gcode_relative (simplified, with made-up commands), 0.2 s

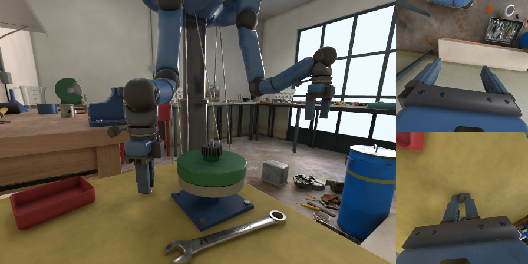R 472 -442 23, 0 0 -100, -80 60 0, 18. L 493 237 163, 0 0 -100, 0 100 0, 94. Base. Camera 906 -532 248, -86 47 -20, 48 88 1

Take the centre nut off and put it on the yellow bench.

T1 G91 G1 X0.3 Y0.9 Z-3.5 A0.0 B0.0 C0.0 S0.2
